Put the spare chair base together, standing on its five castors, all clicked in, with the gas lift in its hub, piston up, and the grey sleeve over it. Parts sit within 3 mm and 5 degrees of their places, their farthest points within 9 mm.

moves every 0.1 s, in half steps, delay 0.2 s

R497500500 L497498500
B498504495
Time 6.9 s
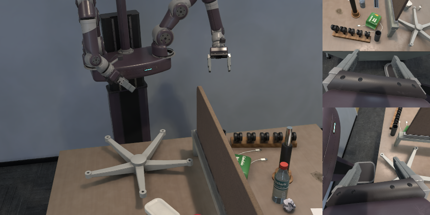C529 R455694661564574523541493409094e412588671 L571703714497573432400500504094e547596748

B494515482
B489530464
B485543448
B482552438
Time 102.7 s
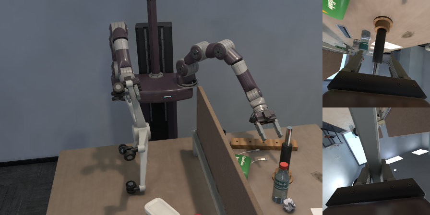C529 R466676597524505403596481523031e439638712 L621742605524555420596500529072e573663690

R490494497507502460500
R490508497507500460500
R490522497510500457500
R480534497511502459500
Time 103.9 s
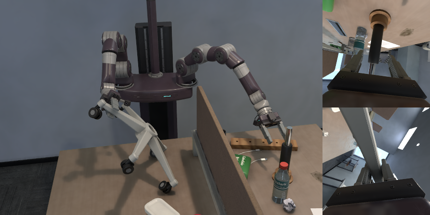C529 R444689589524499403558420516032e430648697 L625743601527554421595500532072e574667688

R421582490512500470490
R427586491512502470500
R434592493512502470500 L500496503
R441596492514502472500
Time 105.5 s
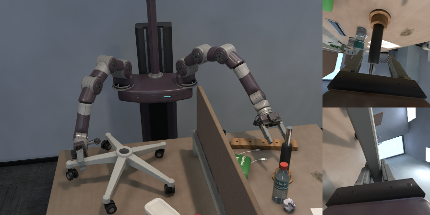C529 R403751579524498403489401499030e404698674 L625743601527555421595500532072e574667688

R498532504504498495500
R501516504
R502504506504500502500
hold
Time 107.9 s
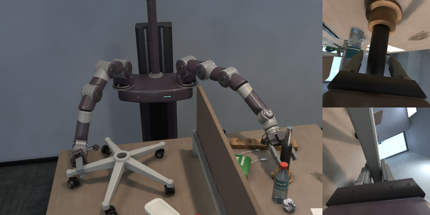C529 R401762579525499403479402496030e402707674 L631757582527555421595500533072e577694677

hold
hold
hold
hold
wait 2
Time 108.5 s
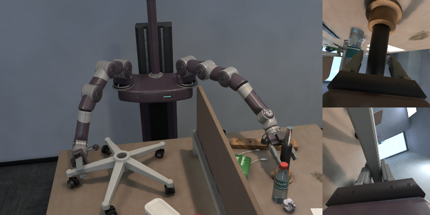C529 R401762579524499403479402496030e402707674 L631757582527555421595500533072e577693677

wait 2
R500496503500500500520 L498498504500500500460
L498498504500500500460
L498496504500500500460
L498498504500500500490
L498498504500500500490
L498498504500500500490
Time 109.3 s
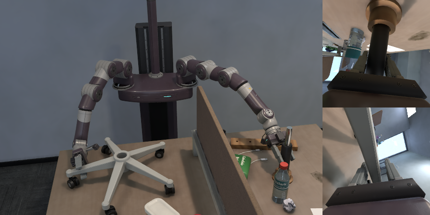C529 R401761579524498403479402496050e402707674 L631757582527555421595500533049e577694677

R500500503
hold
hold
hold
hold
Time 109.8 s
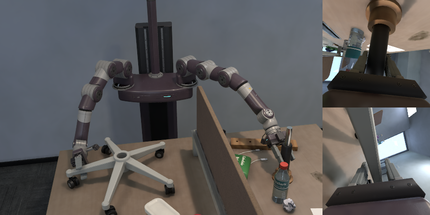C529 R401761579524499403479402496050e402707674 L631757582527555421595500533049e577694677

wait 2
R501498502501500502500
L498498507
hold
R500498503
hold
R498498504 L498496504
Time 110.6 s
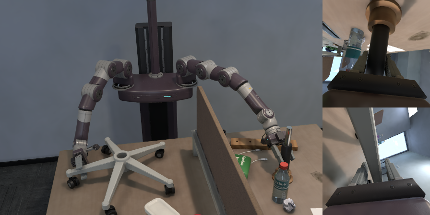C529 R401761579524500403480402495050e403707674 L631757582527555421595500533049e577693677

R497504512 L498488504
R497510525 L498474504
R492506542 L497450502
R487496555 L495432504
R486486551 L495430509499502498500
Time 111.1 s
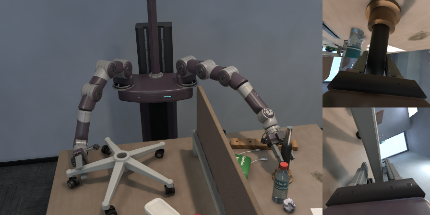C529 R401763581524500403480402495050e402707674 L631756582527555421595500533049e577692677

R489480539 L492438516
R494464522500498500500 L486452531500504500500
R497446512 L477464546500508500500
R498422507 L467466568500512500500
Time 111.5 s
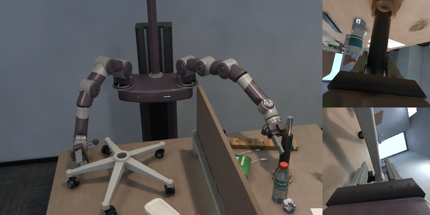C529 R398761591524500403480402495050e399701678 L630743583527555421595500532049e576682679

R498406507 L458462586500516500500
R496404505 L453460597500518500500
R497414502 L452460598500518500500
R498436501 L451462596500518500500
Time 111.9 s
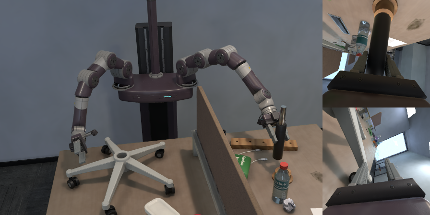C529 R398747593525500403480402495050e399687680 L624736596521555419597500525049e574665687

R500458500 L449462595500518500500
R498478501 L447462594500518500500
R498492501 L442462592500520500500
L433466587501520502500
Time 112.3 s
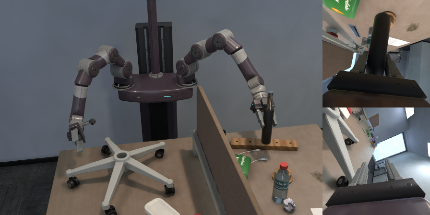C529 R398733593525500403480402495050e401676683 L614729616511554417599500513049e571650700

L425470583501520502500
L416474575500522500500
L407476566500522500500
L400480557500522500500
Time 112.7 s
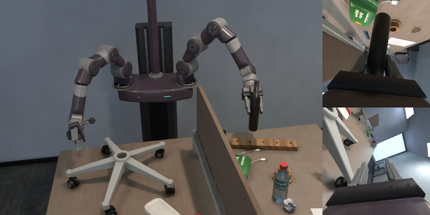C529 R398732593525500403480402495050e401676684 L601722634500555416600500500049e564639712

L395484551500522500500
L391488542500522500500
L388490531501522502500
L386496522501520502500
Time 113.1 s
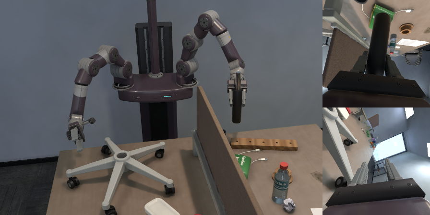C529 R398732593525500403480402495050e401676683 L581718646488555417599499485049e554632720

L385498518498520501500
L385500511498520501500
L384500504498520501500
L384498496500518500500
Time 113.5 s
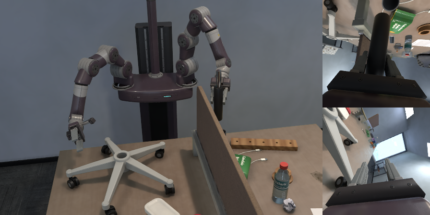C529 R398732593525500403480402495050e401676683 L558717651476555420596499471049e544628725

L384498491501520502500
L385496485500520503500
L389496477498520501500
L391494470498520501500
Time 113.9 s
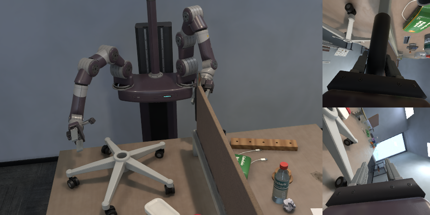C529 R398732593525500403480402495050e401676683 L534718650466555424591500459049e536627726

L392494465498520501500
L394494458498520501500
L398494453498520501500
L401490447500520503500
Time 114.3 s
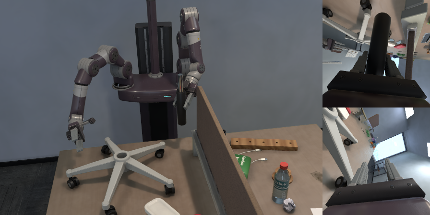C529 R398732593525500403480402495050e401676683 L511717643456555429585500447049e531628722

L406490444500518503500
L410490438498518501500
R502496503500500500500 L411488434498518501500
L415488432498518501500
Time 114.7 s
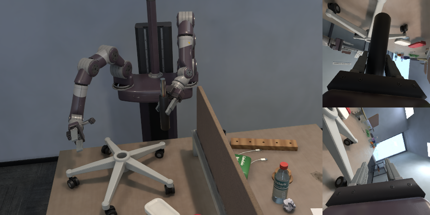C529 R398732593525500403480402495050e401676683 L490717632447555436577500436049e526630712

L416488431498518501500
R501498502 L418488430498518501500
L418488430498516501500
L418488430498516501500
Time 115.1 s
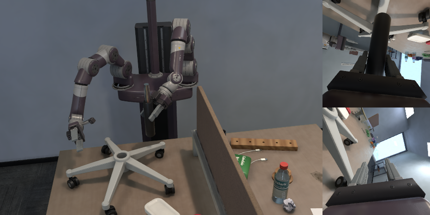C529 R398732593525500403480402495050e401675684 L472716617439555443568500427049e519636700

L418488430498518501500
L424488435498516501500
L436490443497514502500
L453494458497510502500
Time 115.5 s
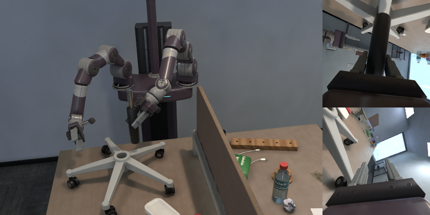C529 R397732593525500403480402495050e401675684 L455715602433556452558500419049e512646687

L469502473498506501500
L485510487
L495516496
L501510502
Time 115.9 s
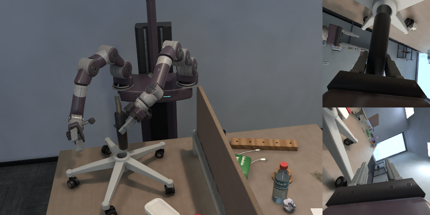C529 R397732593525500403480402495050e401675684 L444715592429555457552500415049e507656678

hold
hold
L502496503
hold
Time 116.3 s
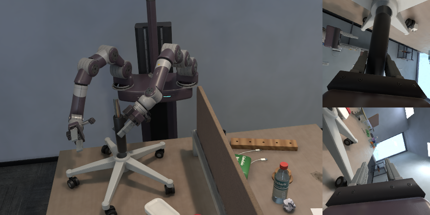C529 R397732593525500403480402495050e401675684 L443718591429555457552500415049e506658677

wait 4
R504496502 L507496502
hold
hold
R502496503
L502494503
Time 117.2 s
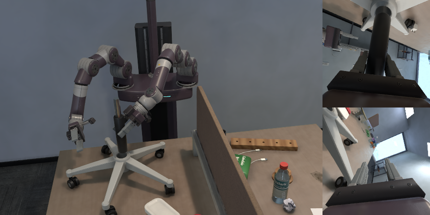C529 R398732593525500403480402495050e401675684 L443718591429555457552500415049e506658677

hold
L501500502
L497506500
L496514501498500501500
L496518501497500500500
L497518502
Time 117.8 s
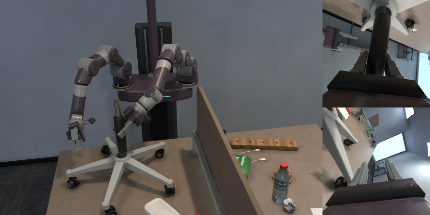C529 R398732593525500403480402495050e401675684 L443719591429555457552500414049e506659677

L500516503
L502518503
L502520503
L502526503
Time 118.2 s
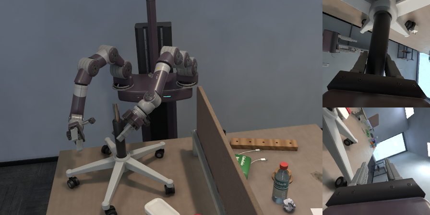C529 R398732593525500403480402495050e401675684 L442723590429555456552499414049e505661675

L504542505
L504558502
L503570500
L503560500
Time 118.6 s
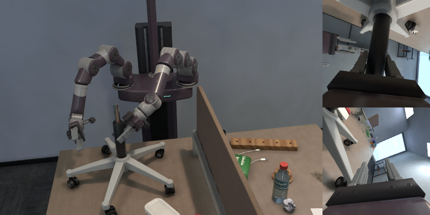C529 R398731593525500403480402495050e401675684 L442725591428553455552498415049e505663674

L504548502
L502534503
L502526503
hold
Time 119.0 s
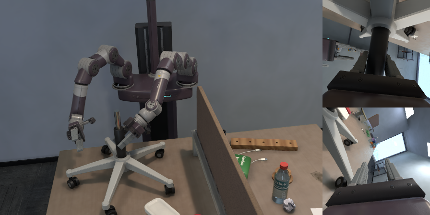C529 R398732593525500403480402495050e401675683 L442733591428553456552499414049e504667672

hold
L504528502
L504534502
L504542502
L504546502
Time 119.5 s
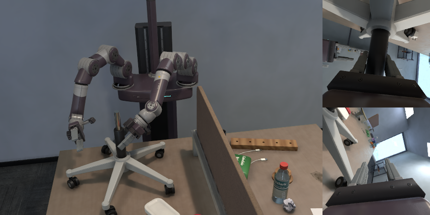C529 R398732593525500403480402495050e401675683 L442734591428554456552499414049e504668672

L504550502
L504548502
L504544502
L502538503
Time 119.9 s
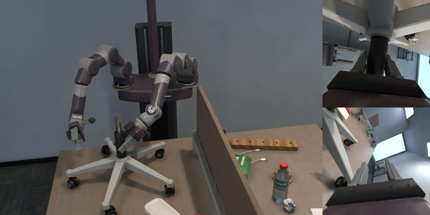C529 R398732593525500403480402495050e401675683 L442738590428553456552499414049e504671671

L504540505
hold
hold
hold
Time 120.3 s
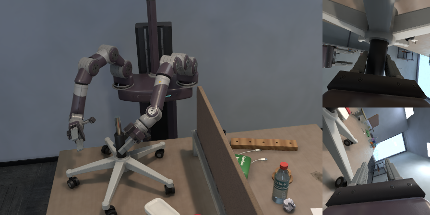C529 R398732593525500403480402495050e401675683 L441740590428553455552499414049e503672671

L504528505
L504516505
L504504505
L504494505
L504492505
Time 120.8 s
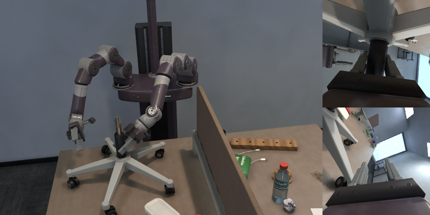C529 R398732593525500403480402495050e401675683 L442740590428553455552499414049e503671671

hold
hold
L502492503500500500527
hold
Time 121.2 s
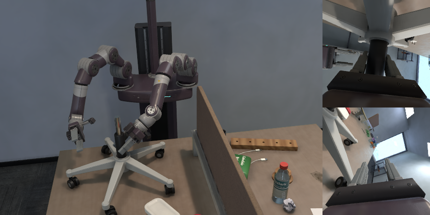C529 R398732593525500403480402495050e401675684 L442740590429555456552499414049e503670671

hold
hold
L508500507
L517494512
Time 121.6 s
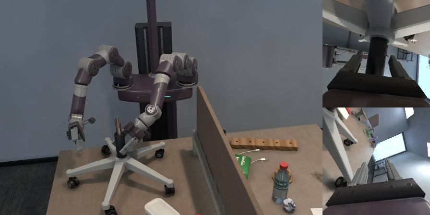C529 R398732593525500403480402495050e401675684 L442739590429555456552498414076e503670672

L536486523
L555480536
L571478546
L579480553501496502500
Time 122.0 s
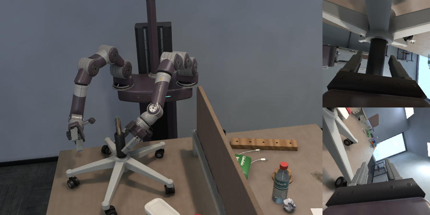C529 R398732593525500403480402495050e401675684 L445738593429555456552498414076e505666673

L584488559500492500500
L587496567500490500500
L589502573502488499500
L590504574502486499500
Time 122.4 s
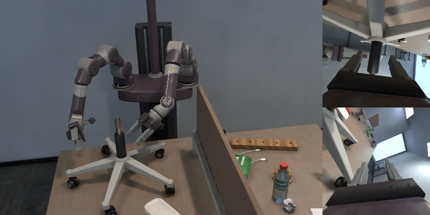C529 R398732593525500403480402495050e401675684 L460734603430554454555499416076e513654679

L590504574502486499500
L589504573503486500500
L589506573501486502500
L591508572500484500500
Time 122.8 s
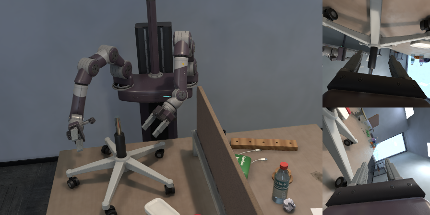C529 R398732593525500403480402495050e401675684 L479734618435554447562499422076e522645688

L594508569502484499500
L594508566502486499500
L597510564502486499500
L599512560502486499500
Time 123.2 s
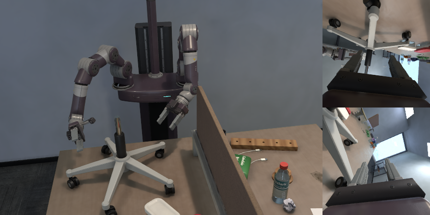C529 R398732593525500403480402495050e401675684 L497735632441554440571499429076e530641697

L601514556500484500500
L602518553500484500500
L603520549502486499500
L605524545502486499500
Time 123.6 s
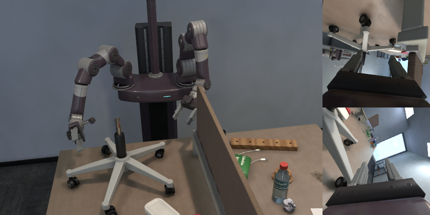C529 R398732593525500403480402495050e401675684 L517737645448554434578499437076e541639702

L607526541502484499500
L608530538500484500500
L606534539501484502500
L605538538502484499500
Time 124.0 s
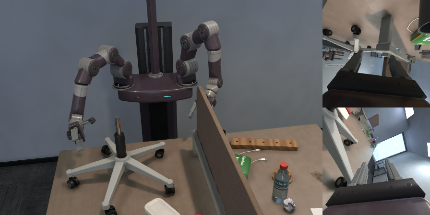C529 R398732593525500403480402495050e401675683 L539741654455554429584499446076e556642707

L600542534502484499500
L590544532502486499500
L574538527502488499500
L552526518502492499500
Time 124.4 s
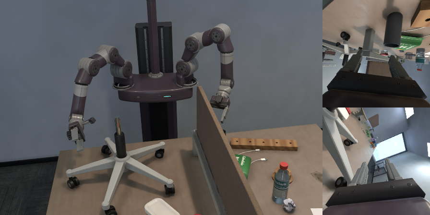C529 R398732593525500403480402495050e401675684 L560749661462554425589500455076e572650712

L529514511
L512506506500498500500
L502502503500498500500
hold
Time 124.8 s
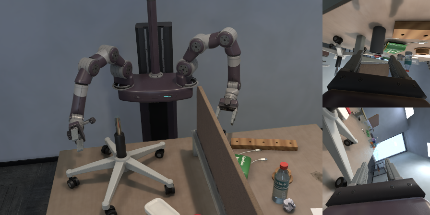C529 R398732593525500403480402495050e401675684 L571755665466554423592500460076e580655715

hold
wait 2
L498498501
L496498501
hold
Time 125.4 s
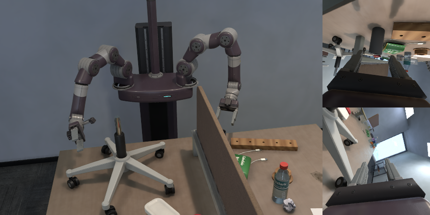C529 R398732593525500403480402495050e401675683 L572755665467555423592500461076e580656716

hold
hold
L495504494
L491512485
L485522471
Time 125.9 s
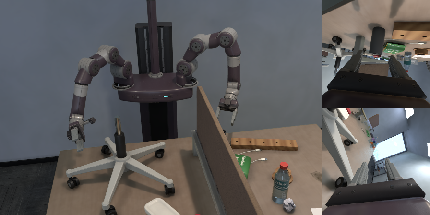C529 R398732593525500403480402495050e401675683 L571755665467555423592500461076e580655715

L481528459
L476532453
L476532453
L481528459
